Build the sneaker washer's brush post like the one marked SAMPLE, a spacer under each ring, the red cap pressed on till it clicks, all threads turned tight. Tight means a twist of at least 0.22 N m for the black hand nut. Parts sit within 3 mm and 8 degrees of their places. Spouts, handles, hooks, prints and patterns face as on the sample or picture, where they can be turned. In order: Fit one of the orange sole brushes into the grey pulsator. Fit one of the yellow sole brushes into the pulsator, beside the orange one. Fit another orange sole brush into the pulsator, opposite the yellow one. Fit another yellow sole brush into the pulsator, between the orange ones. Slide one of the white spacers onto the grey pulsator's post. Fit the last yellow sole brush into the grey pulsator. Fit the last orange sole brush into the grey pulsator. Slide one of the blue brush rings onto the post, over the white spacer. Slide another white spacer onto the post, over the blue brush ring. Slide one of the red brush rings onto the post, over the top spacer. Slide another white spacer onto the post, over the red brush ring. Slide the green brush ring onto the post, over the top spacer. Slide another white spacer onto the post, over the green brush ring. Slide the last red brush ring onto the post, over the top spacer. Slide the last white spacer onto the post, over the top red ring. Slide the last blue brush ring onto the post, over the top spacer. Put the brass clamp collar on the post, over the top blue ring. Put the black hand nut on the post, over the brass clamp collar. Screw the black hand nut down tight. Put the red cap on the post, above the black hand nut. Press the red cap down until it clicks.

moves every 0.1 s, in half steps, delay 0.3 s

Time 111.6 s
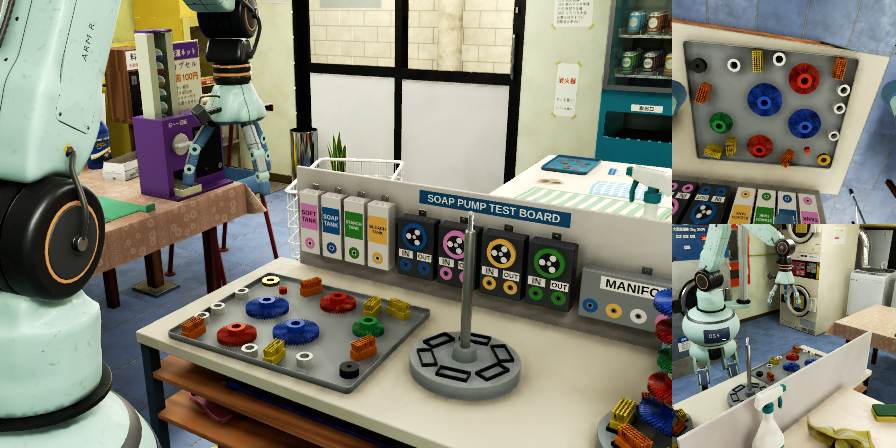C519 R460572522500600500445500583142t500418647i571541647m429541647e439471447

hold
B501501505
B504505517
B507510534
B510514548
B513517559
B514519566
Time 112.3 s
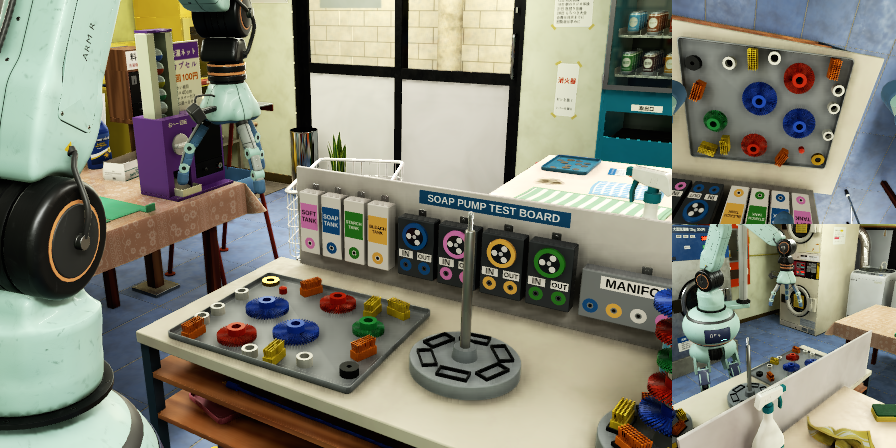C519 R456572525500600501442500581142t500418647i571541647m429541647e438471448

B514519567
B513518563
B512515553
B509511541
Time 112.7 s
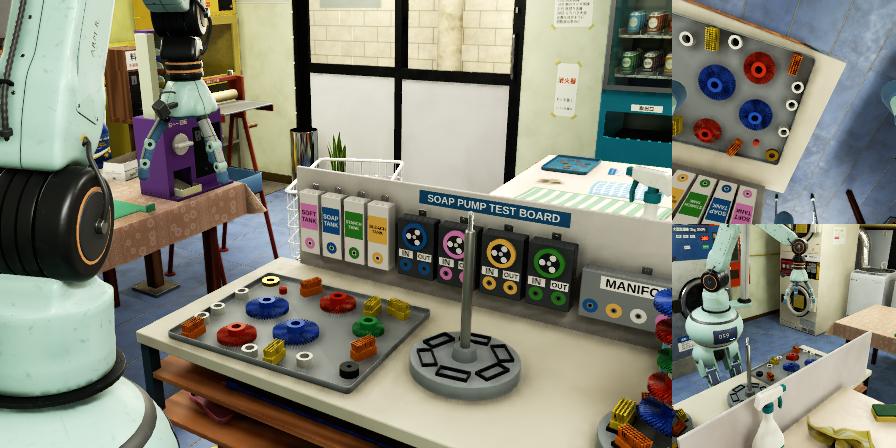C519 R435573539500600500428500569142t500418647i571541647m429541647e432471458

B505507526
B502502510
hold
hold
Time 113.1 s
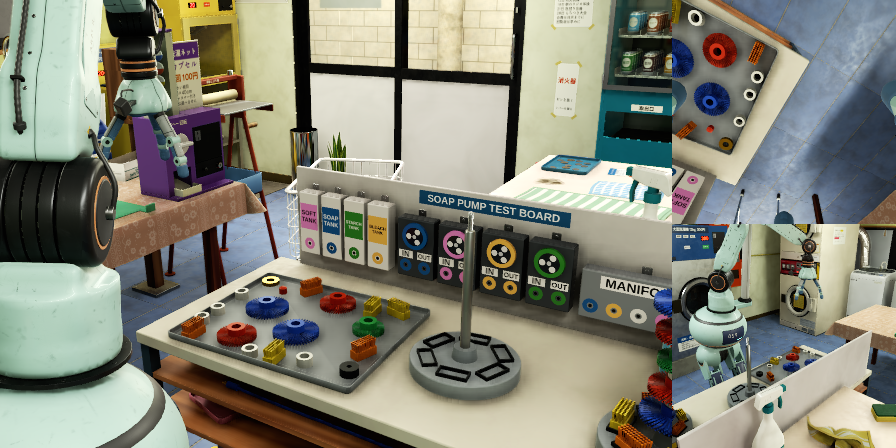C519 R416573547500600500418500557142t500418647i571541647m429541647e425471468

hold
hold
hold
hold
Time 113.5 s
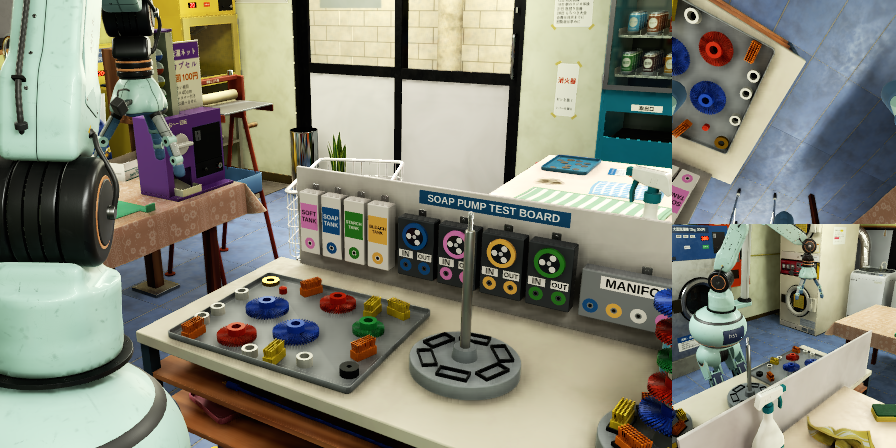C519 R416572546500600501418500557142t500418647i571541647m429541647e424471468

R500500500500502500500t500501500i499500500m501500500
R501496499500512500500t500512500i490494500m510494500
R504492496500526500500
R506488495500540500500t500510499i491495499m509495499
R506488495500552500500t500507499i491495499m509495499
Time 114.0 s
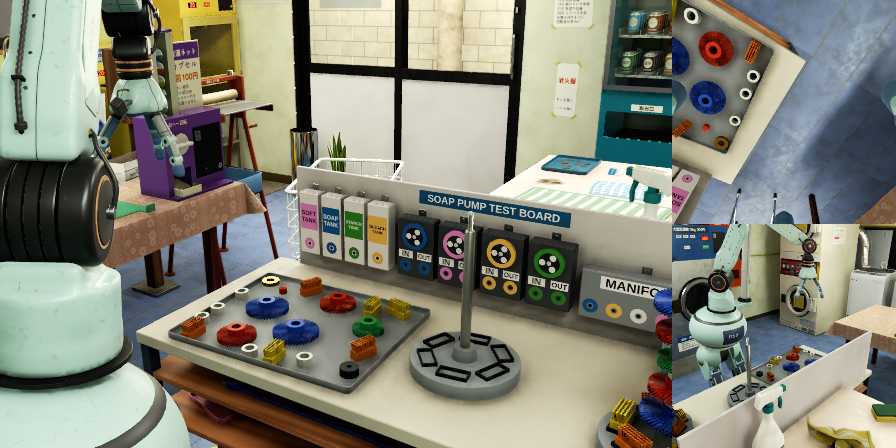C519 R416572547500600501418500557142t500418647i571541647m429541647e424471468

R507488496500558500500t500506500i496498500m504498500
R507488496500562500500t500505500i496498500m504498500
R506486495500566500500t500497501i495497501m505497501
R506488495500564500500t500499500i498499500m502499500
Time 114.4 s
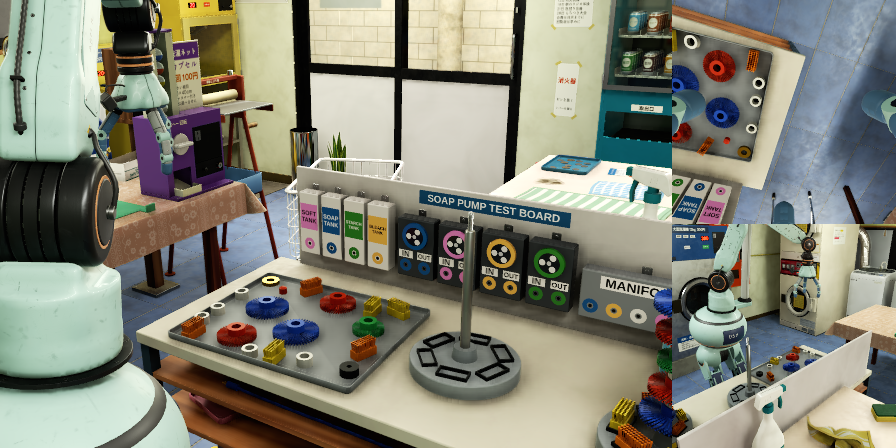C519 R417570546500600501438500578118t500433646i558533647m442533647e424470466

R506488495499564501500i499499500m501499500
R506488495499562501500t500507500i492495500m508495500
R506488495499554499500t500503500i501500500m499500500
R506490495499546499500
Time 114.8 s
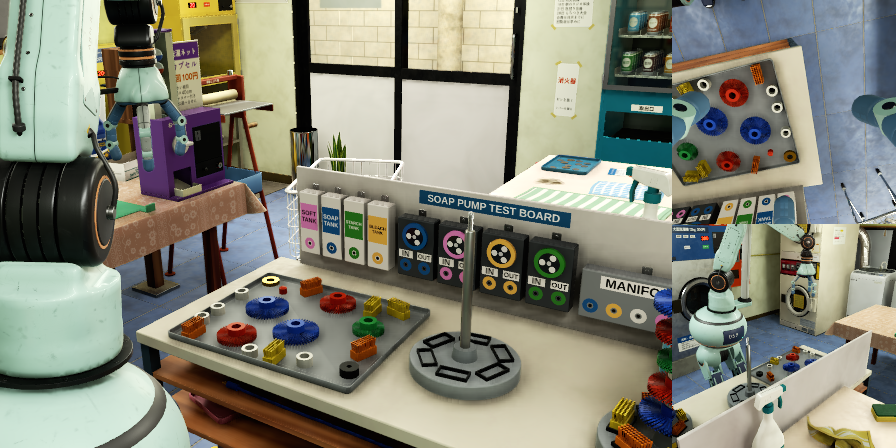C519 R418567544500600501482499598110t500434647i553531647m447531647e425469464

R504492496500532500500
R503494497500520500500
R501496499500510500500
hold
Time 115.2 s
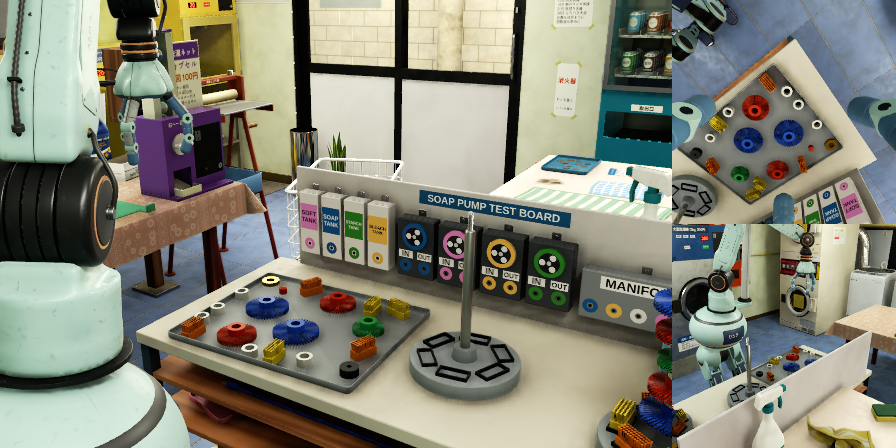C519 R419565543500600500524500597105t500438647i552530647m448530647e425469463

hold
R511512506500498500500t500505500i496498500m504498500
R522524512500494500500t500511500i490495500m510495500
R533536522500490500500t500511500i490495500m510495500
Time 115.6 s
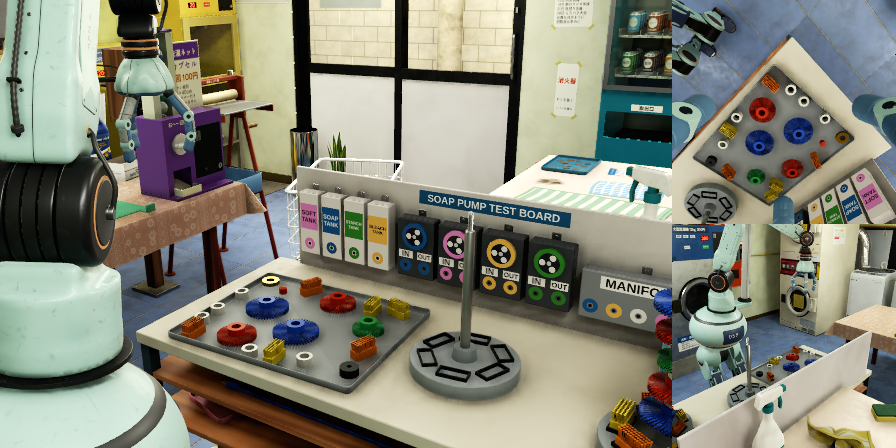C519 R420564543500600500533500594108t500438647i553531647m447531647e425468462

R540544526500488500500t500508500i490494500m510495500
R548550529503484500500t500504500i490494500m510494500
R552554531503480500500t500504500i490494500m510494500
R552556531503480500500t500507500i490494500m510494500
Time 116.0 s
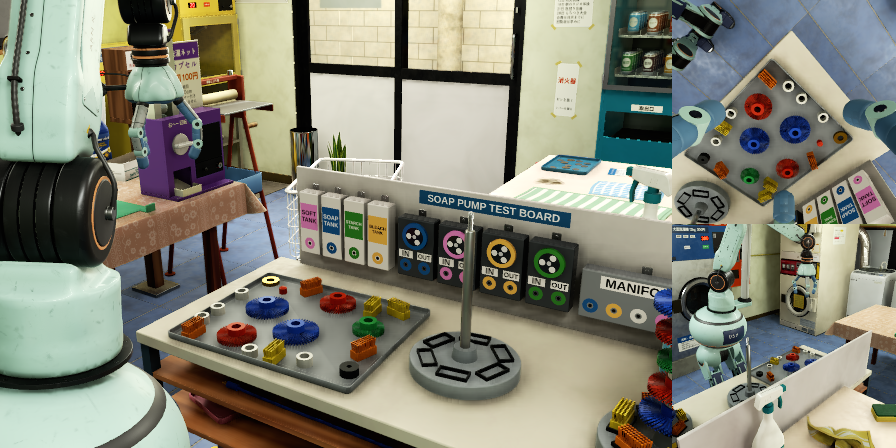C519 R424569546500600500529500596090t500447647i546527647m454527647e426470466

R549556531503478500500t500511500i489494500m511494500
R551556532503476500500t500512500i495497500m505497500
R552556531501474499500t500512500i495497500m505497500
R552554531501474499500t500502499i495497499m504497499
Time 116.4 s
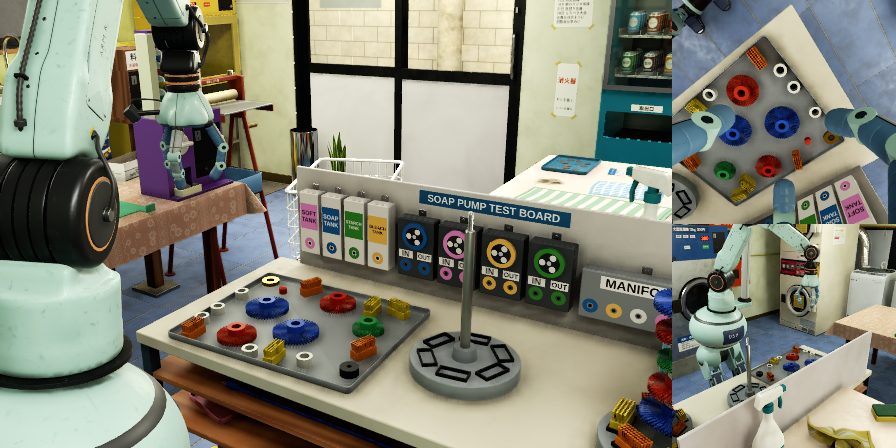C519 R435581552499600501516499599068t500454647i534520647m466520647e430475475

R552556531503474500500t500505498i489493497m511493497
R552556531503474500500t500503499i497498499m503498499
R551556532503472500500t500509498i494496497m507496497
R551556532503472500500t500499501i502502501m498501501
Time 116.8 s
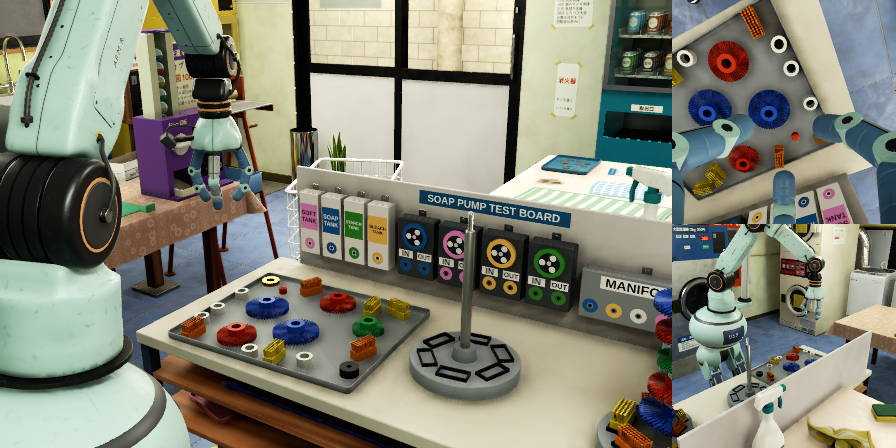C519 R447593559499600501496499600048t500467647i527516647m473516647e435483485

R552554531503474500500t500500502i504503502m496503502
R552554531503476500500t500498502i505503502m495503502
R551556532503476500500
R551556532504476499500
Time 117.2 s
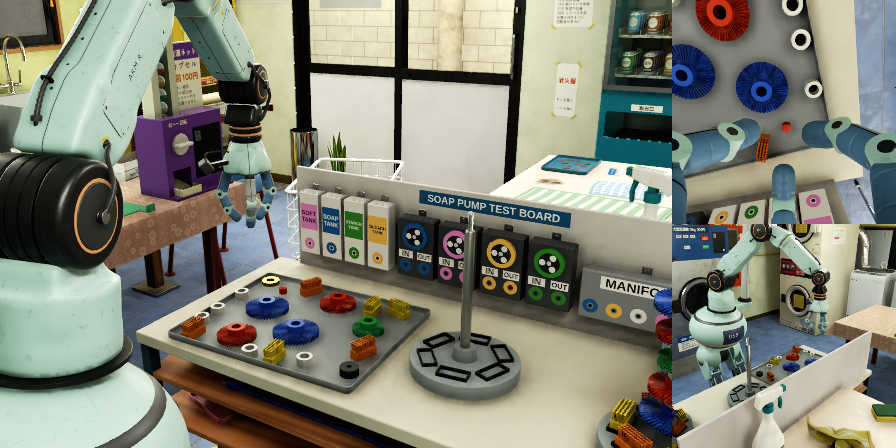C519 R459606566498600502475497597034t500472645i520512645m480512645e442493495

R552556531503478497500
R552556531501480499500
R549554531503482500500
R544548528503488500500
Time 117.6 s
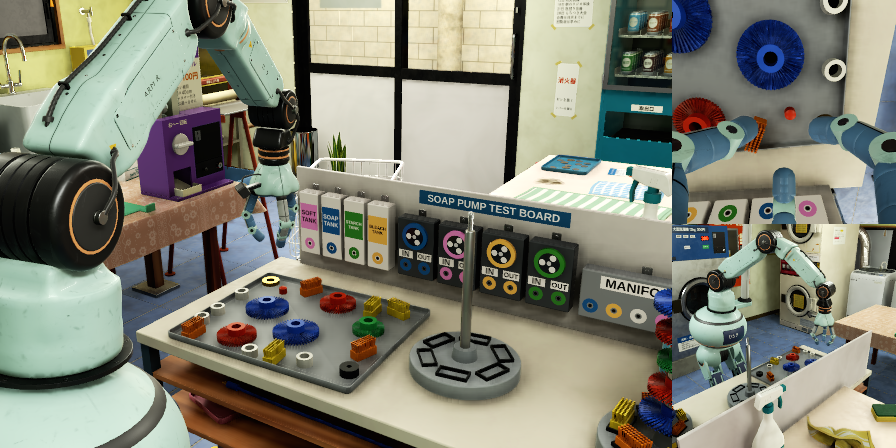C519 R470618573497600503458496591043t500470647i525515647m475515647e449506502

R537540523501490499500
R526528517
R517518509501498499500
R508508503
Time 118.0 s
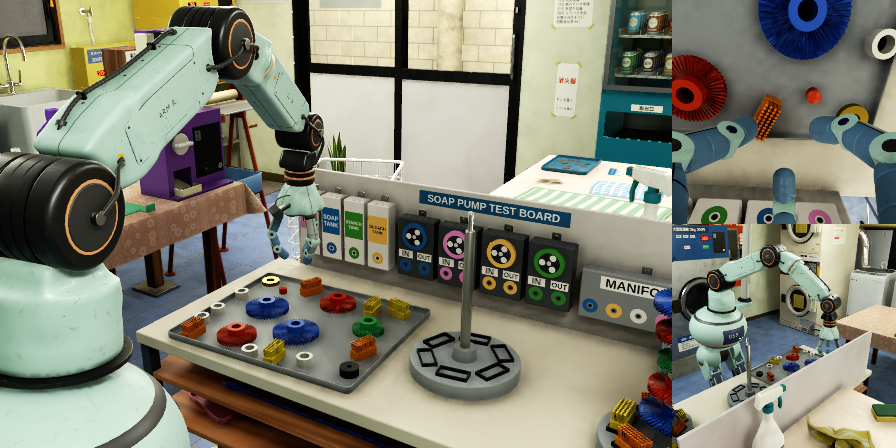C519 R480629578497600504447495585043t500470647i525515647m475515647e455521508

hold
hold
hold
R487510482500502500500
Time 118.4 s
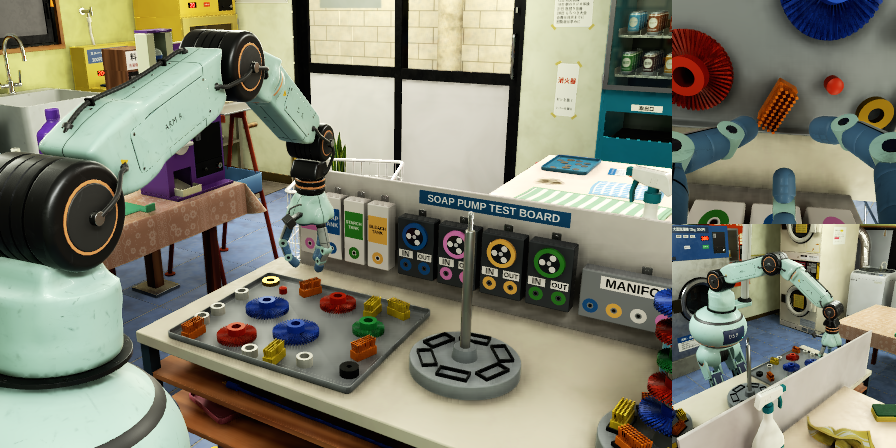C519 R485634581497600504444495582043t500470647i525515647m475515647e457527510

R476522465500504500500
R478530466
R484534477
R493532490
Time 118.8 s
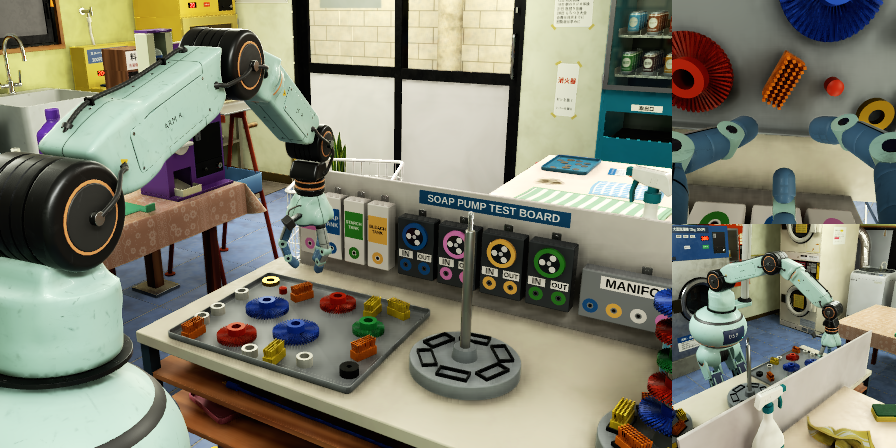C519 R485634581497600504444495583043t500470647i525515647m475515647e457526509

R499524499
R500514500
hold
hold
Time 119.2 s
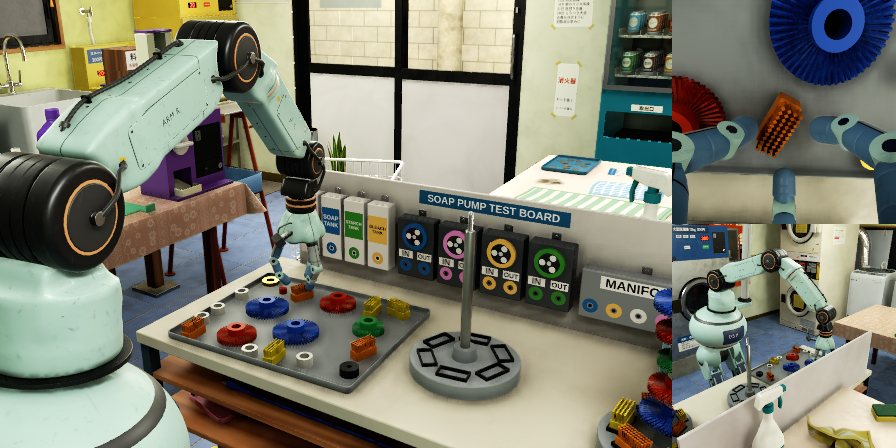C519 R481642575497600504445495583043t500470647i525515647m475515647e456524509

R497500497
R493500495t500507500i495497500m505497500
Rt500513500i490494500m510494500
Rt500503499i498499499m502499499
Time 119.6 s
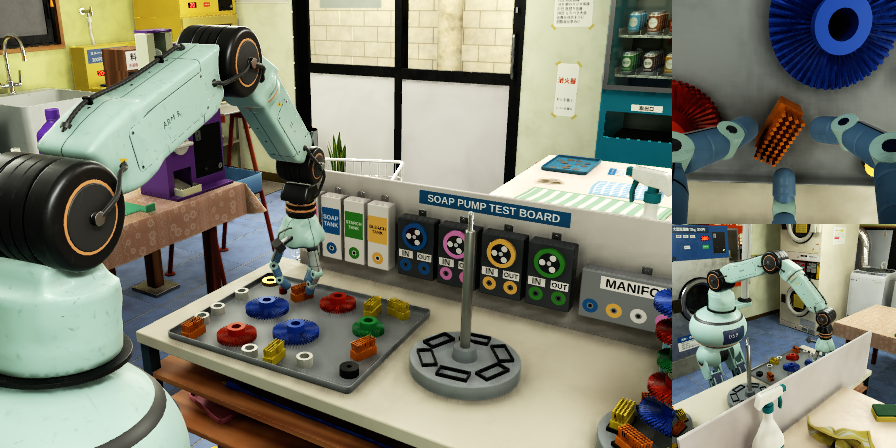C519 R481644575497600504445495583043t500470647i525515647m475515647e456526510

Rt500506497i492496497m508496497
R500498500i494496497m506496497
R500484500
R501466499i497497499m503497499
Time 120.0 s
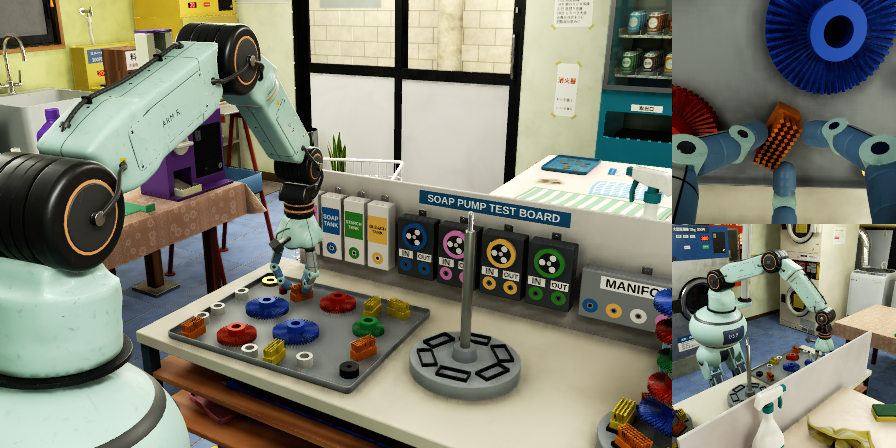C519 R480644574497600504445495583029t500478647i520512647m480512647e456525509

R503444494i498497499m502497499
R507434483i499497499m501497499
R518444449
R532464410
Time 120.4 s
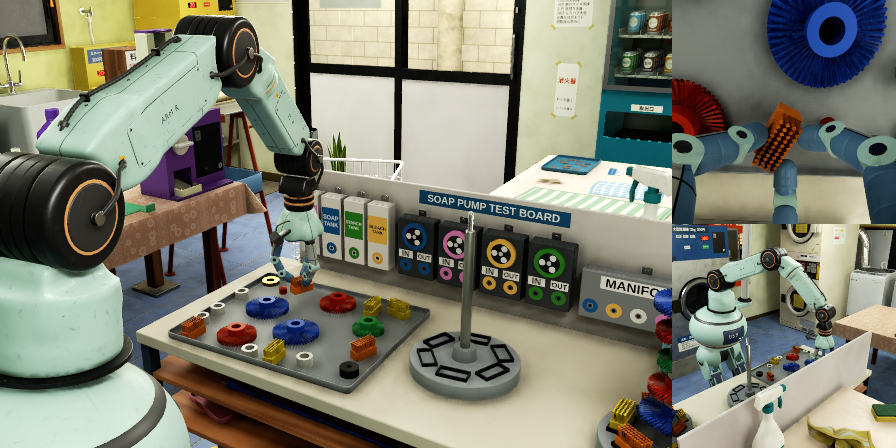C519 R480640574497600504445495583024t500478646i516510645m484511645e456522509

R541482390
R544496385
R544502388
R548502386
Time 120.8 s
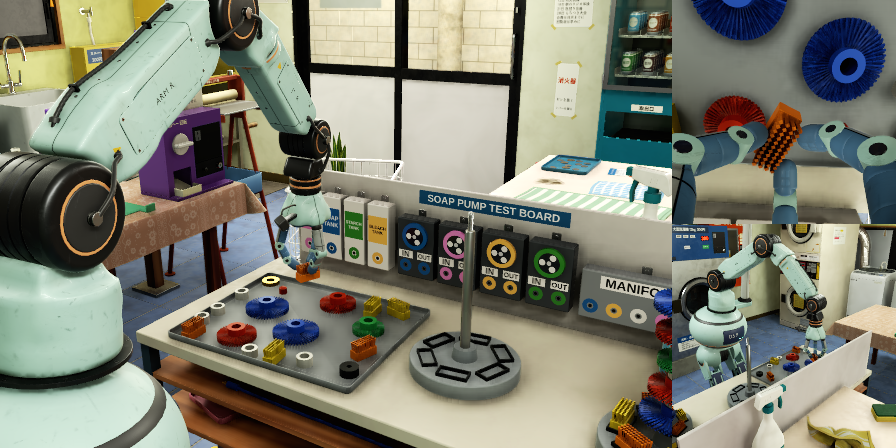C519 R485628560497600505445495583024t500478646i516510645m484510645e457508501

R552500391497502500500
R554500392t500505498i500496499m500496499
R559500393
R564498394
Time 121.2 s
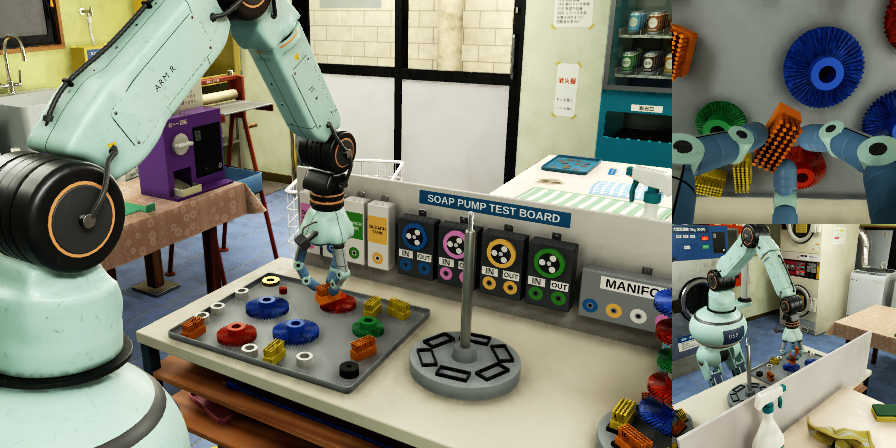C519 R495628535497600505445494584024t500478646i516510645m484510645e463498489

R566498397
R570498402
R577496409
R582496415
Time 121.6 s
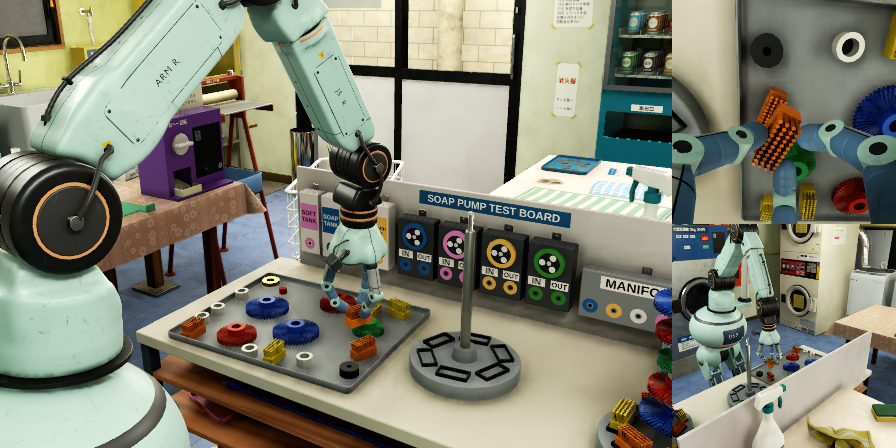C519 R509628511497600504446495584024t500478646i516510645m484510645e470494478

R588496424
R586498434
R579500453
R574500474
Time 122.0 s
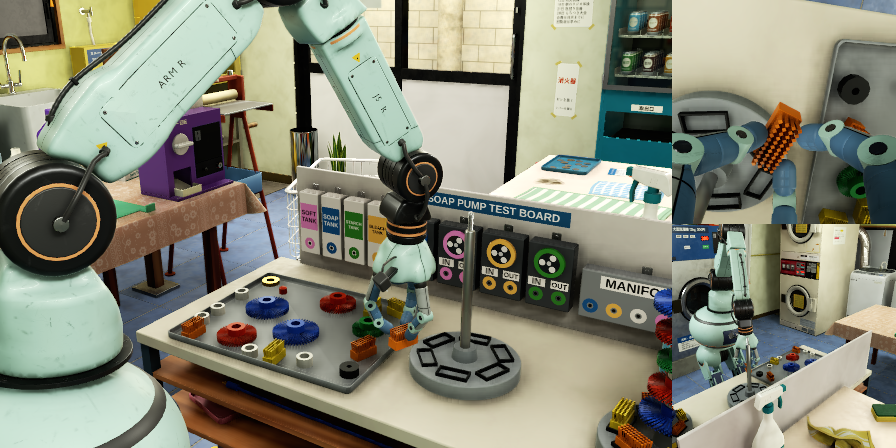C519 R526627491497600504446495584024t500478646i517510645m484510645e479494467

R570502491
R568504506499502499500
R563504522
R552504531
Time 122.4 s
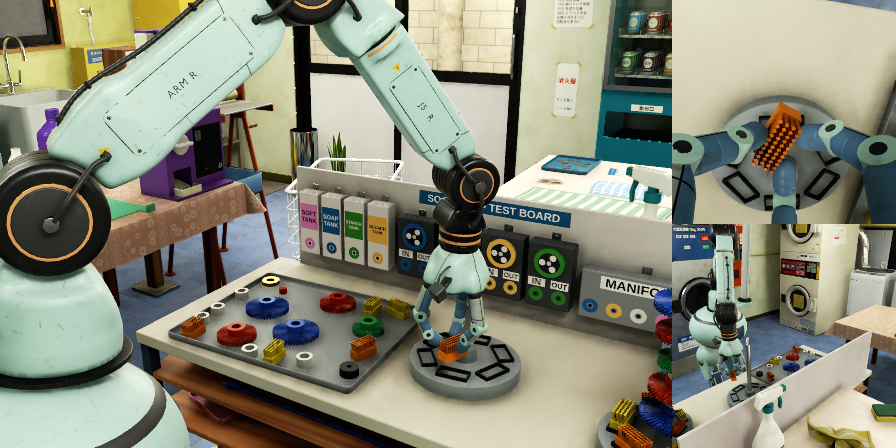C519 R543627481497600504446495584024t500478646i517510645m484510645e488499461

R541504533
R528502528
R515502516
hold
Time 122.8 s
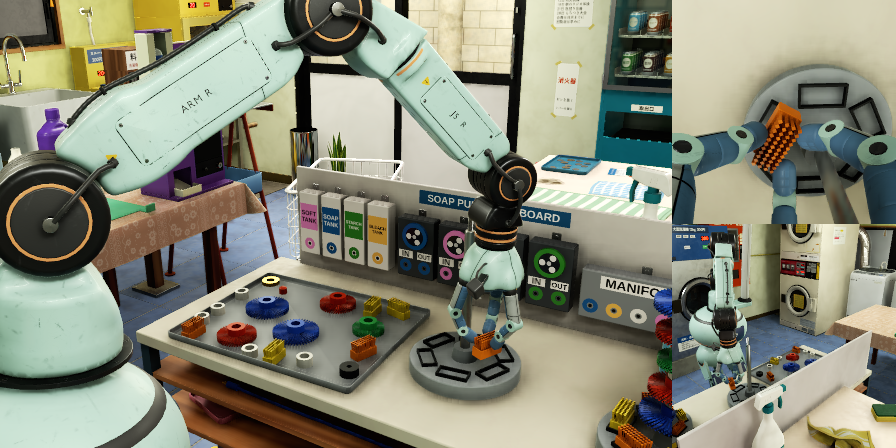C519 R556628486497600503447496584024t500478646i517510645m484510645e494508462

hold
hold
R497522500499498499500
R496544498
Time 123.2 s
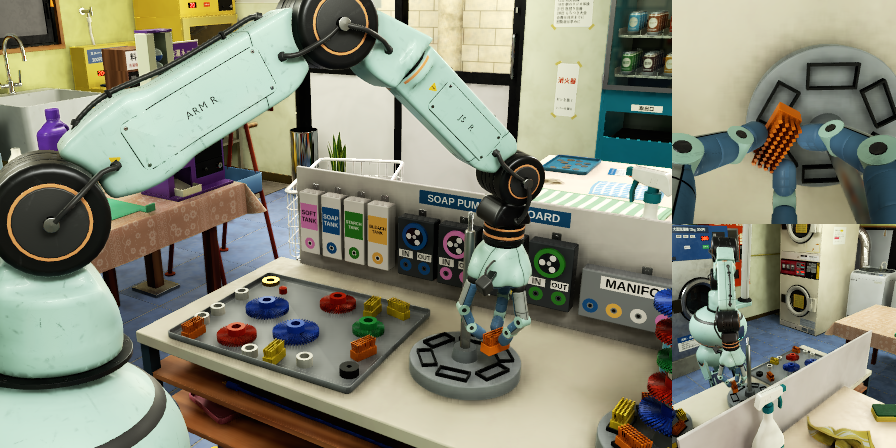C519 R559628489497600503446496584024t500478646i517510645m484510645e496511464

R499542499497498500500
R501528499
R500518500
R499514499
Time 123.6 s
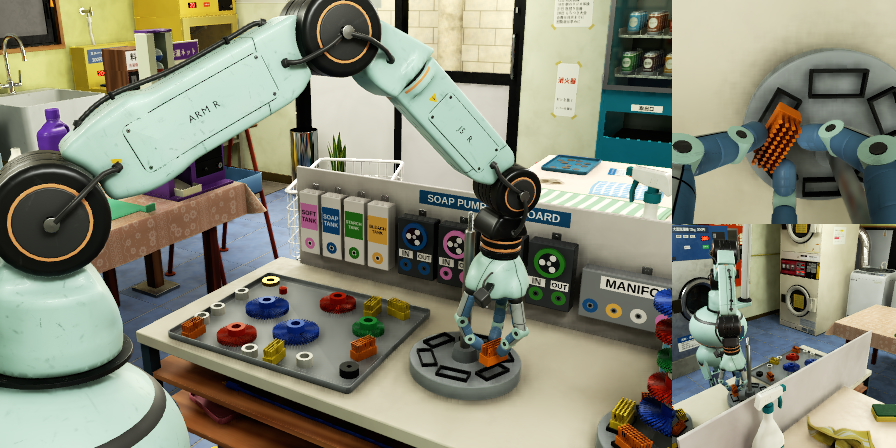C519 R558634489498600502446497584024t500478646i517510645m484510645e496514464

R500510500
R500510500
R500508500
R500506500
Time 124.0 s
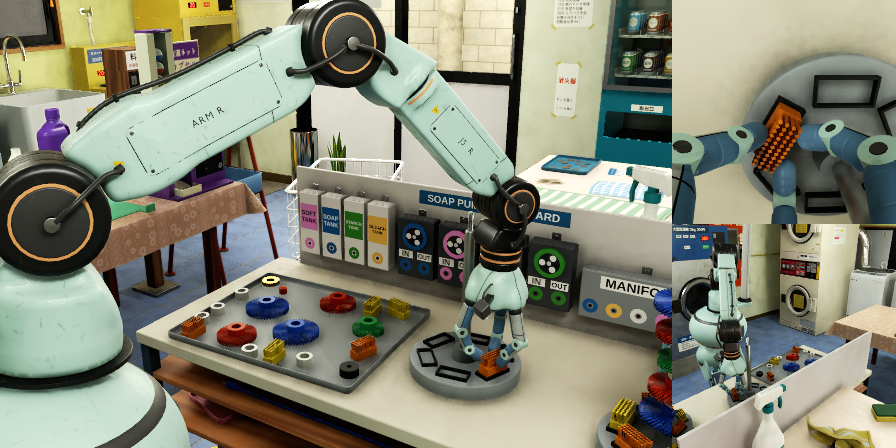C519 R558638489498600501445498584024t500478646i516510645m484510645e498517465

Ri500496500m499497500
hold
Rt500504499i500497500
R500502500t500501500i500499500m500499500
R500500500t500499500i501501500m499501500
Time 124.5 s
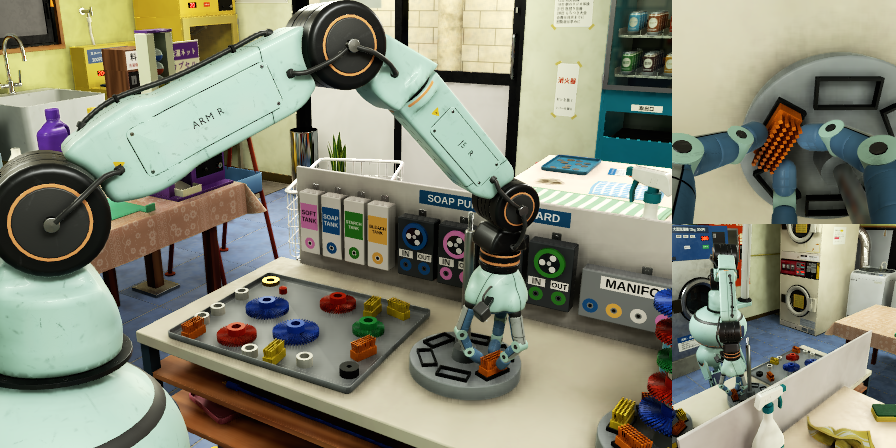C519 R558638489498600501445498584024t500478646i517510645m484510645e498518465

Rt500498500i502501500m498501500
R499496501
R499478501
R499462499t500497500i504502500m496502500
R492462488t500496500i503502500
R481470476i505502501m495502501
R468482464i504502501m496502501
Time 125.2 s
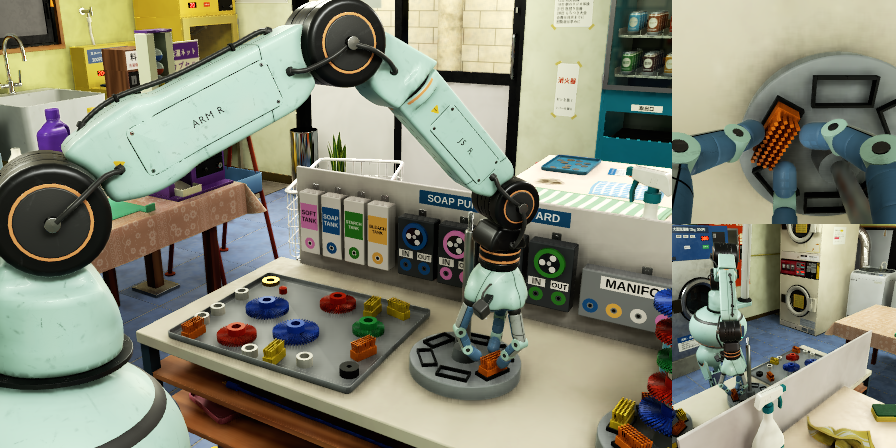C519 R558636489498600501445498584029t500475646i518511645m482511645e497516465

R456490457t500499500m496502501
R443490460500500500500i502501500m497501501
R432488472i502501500m498501501
R429490502501500499500
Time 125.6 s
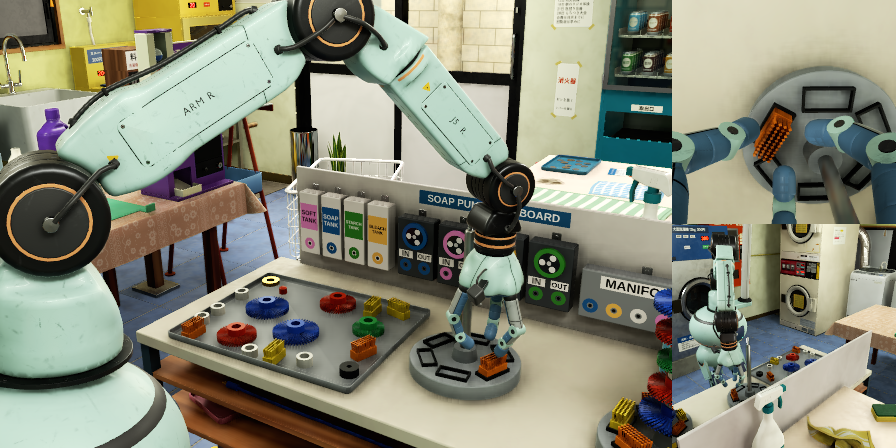C519 R555630485498600502445498584037t500472646i522513646m478513645e494508462

R433492531
R443492554500508500500
R455492570499518501500
R463494582500532500500
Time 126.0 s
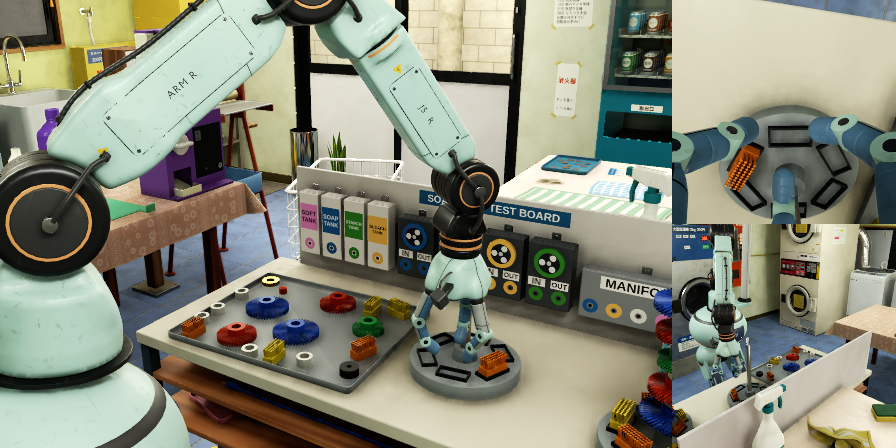C519 R540627479499600503445498584042t500471646i525514646m475515646e487498460

R468496590500546500500
R476498599500560500500
R483500610501570499500
R491502616503576500500
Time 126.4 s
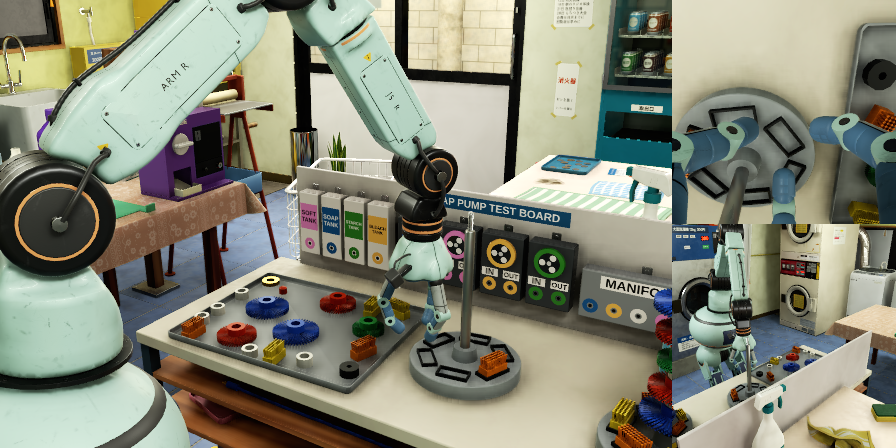C519 R529626494500600502457498590043t500471646i526515646m475515646e480495468

R498502617503582500500
R506504621503584500500
R512508618503578500500
R517514614504568499500
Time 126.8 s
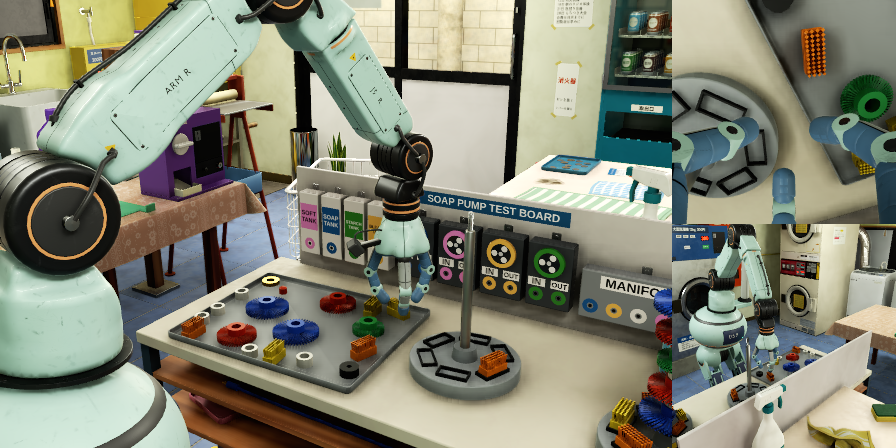C519 R526626518502600502506498600043t500471646i526515646m475515646e477500479

R516522599504554499500
R512532562503536500500
R506536524503518500500
R503522506
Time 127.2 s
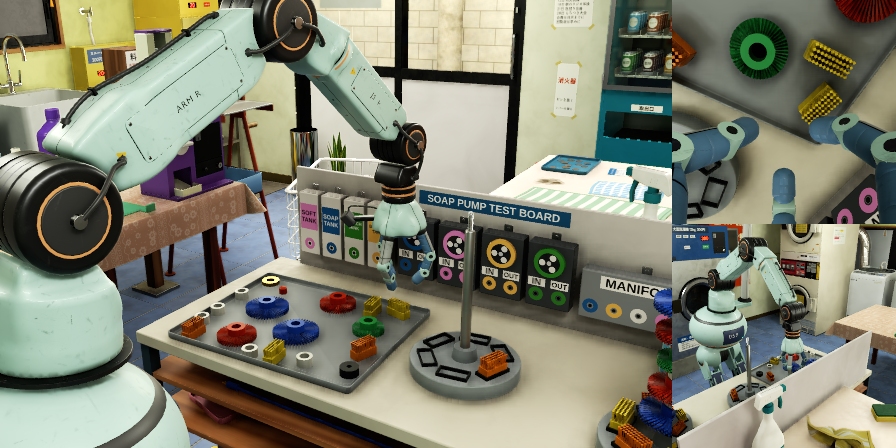C519 R528627544503600502560496580043t500471646i526515646m475515646e477514491

R500506500501502499500
R501500499
hold
hold
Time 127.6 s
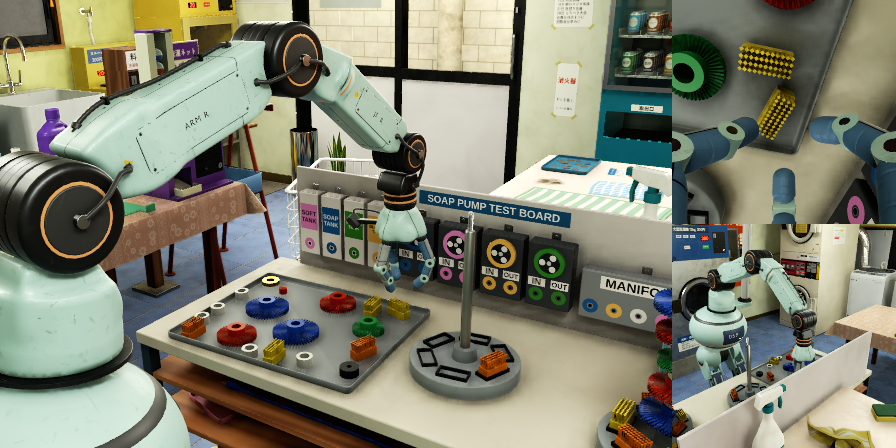C519 R529634552503600503573496568043t500471646i526515646m475515646e478524495

hold
R499518499500498500500
R497534500
R497538500500498500500
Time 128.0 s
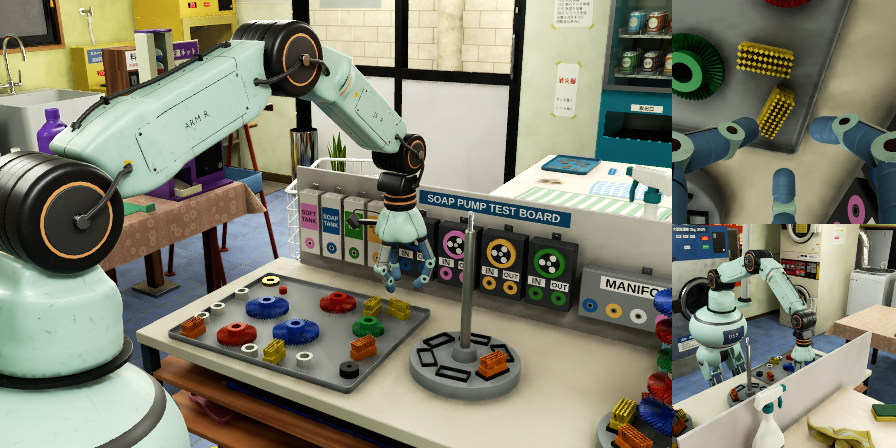C519 R530634552504600503574495567043t500471646i526515646m475515646e478524495

R500532500
R500524500
R499520499
hold
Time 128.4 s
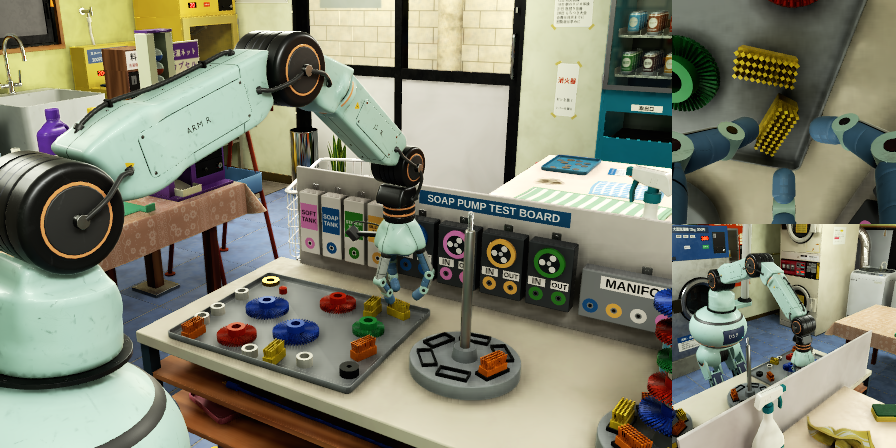C519 R529640552504600503573495568043t500471646i526515646m475515646e479527496

hold
R500500500
hold
Rt500505500i496498500m505497500
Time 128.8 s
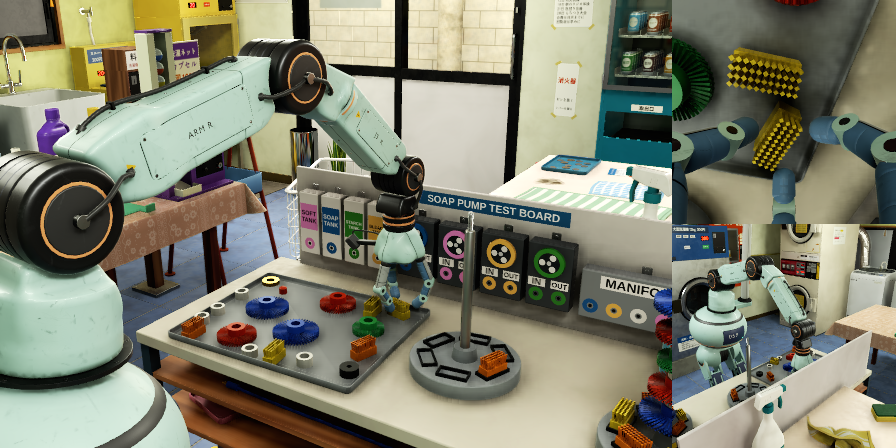C519 R529644552504600503573495568043t500471646i526515646m475515646e479530497

Rt500511500i491495500m510494500
Rt500511500i491495500m510494500
Rt500501500i498499500m502499499
Rt500503498i497497498m504497497
hold
R500498500t500506498i495496498m505496498
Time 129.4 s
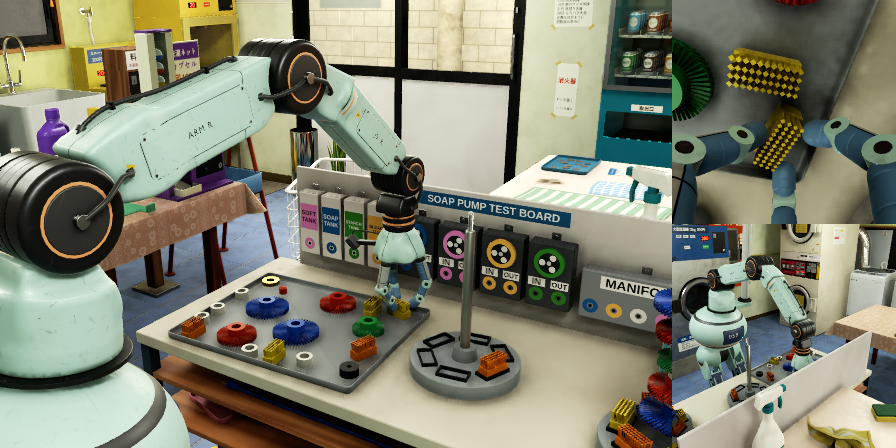C519 R529644552504600503573495568028t500479647i519512647m481511647e479530497

R500484500t500506498i496496499m504496499
R500466500i497497499m503496499
R499446499500498500500i498497499m502496499
R495434488
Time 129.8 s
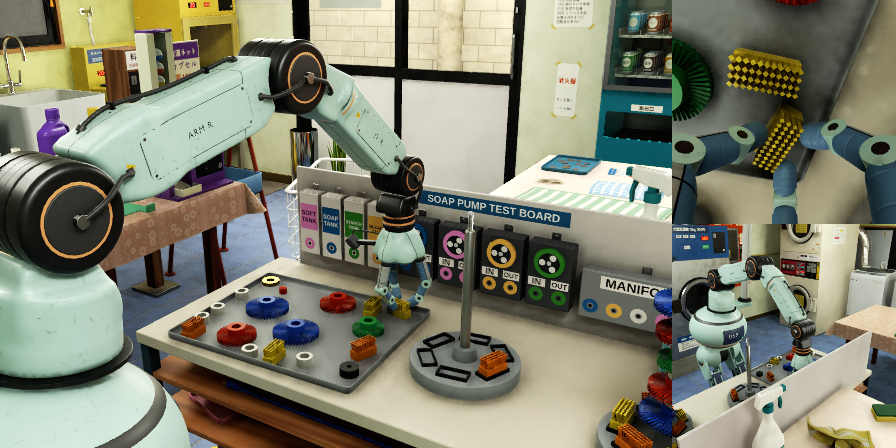C519 R529644552504600503573495568026t500478646i518511645m483511645e479530497

R480442454499494501500
R465462416499488501500
R462482395499486501500
R464494385499484501500i499496499m501495499
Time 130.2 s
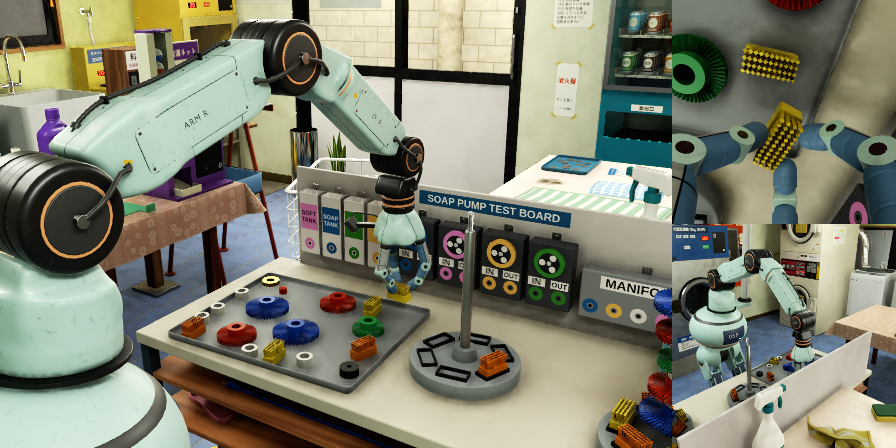C519 R529633551504600503572495569025t500478646i517511646m484510646e477522495

R474500381499482501500
R489500380499482501500
R516498389499482501500
R541496399499482501500
